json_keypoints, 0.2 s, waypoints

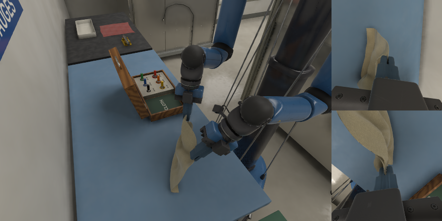R 411 -12 177, 16 20 -97, 72 -70 -3, 2. L 484 147 186, 56 -24 -79, 66 -45 60, 2. Base. Camera 716 393 691, -34 -64 -69, -88 48 -1
{"right": {"points": [391.4, -36.4, 292.5, 402.7, -4.7, 176.8, 418.5, -19.9, 176.3]}, "left": {"points": [416.2, 176.0, 280.7, 490.9, 142.3, 192.4, 476.5, 152.1, 179.2]}, "base": [0.0, 0.0, 0.000]}

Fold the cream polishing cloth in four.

{"right": {"points": [387.4, -44.1, 327.4, 407.7, -27.4, 209.8, 425.7, -37.9, 213.3]}, "left": {"points": [401.4, 167.3, 314.0, 476.1, 146.7, 221.7, 460.2, 153.1, 209.8]}, "base": [0.1, -1.0, 0.000]}
